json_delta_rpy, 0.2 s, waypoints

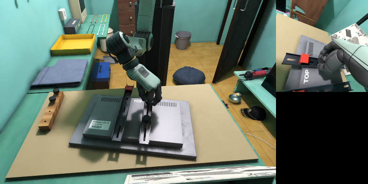R 569 69 106, 0 0 -100, 33 94 0, 18, tips 18 37 147, 30 75 149, 8 74 148, -13 49 77. Base. Camera 1128 142 595, -76 -16 -62, -20 98 -1

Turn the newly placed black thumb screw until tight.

{"arm": {"position": {"x": -0.7, "y": 0.6, "z": -0.1}, "rotation": {"roll": 0.0, "pitch": 0.0, "yaw": -19.5}, "grip": 0.02, "thumb": {"thumb_x": 4.0, "thumb_y": 27.0, "thumb_z": -9.0}, "index": {"index_x": -2.0, "index_y": -13.0, "index_z": -4.0}, "middle": {"middle_x": -1.0, "middle_y": -12.0, "middle_z": -5.0}, "ring": {"ring_x": 0.0, "ring_y": 0.0, "ring_z": -4.0}}, "base": {"forward": 0.1, "left": 0.0, "turn_left": 0.0}}
